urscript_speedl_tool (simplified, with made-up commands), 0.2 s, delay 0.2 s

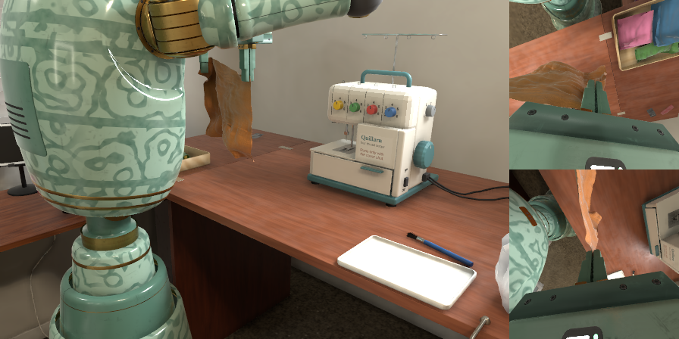R -16 92 1005, 1 100 1, 84 -2 55, 2. L -140 89 1191, 0 100 0, -27 0 96, 2. Base. Camera 416, 0 31 95, 100 0 0

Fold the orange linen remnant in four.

right: speedl(in_tool([0.000, 0.000, 0.000, 0.00, 0.00, 0.00]), a=5)
right: rq_move(246)
left: speedl(in_tool([0.002, 0.004, -0.001, 0.00, 0.00, -0.55]), a=5)
left: rq_move(246)
set_base([0.000, 0.000, 0.00])
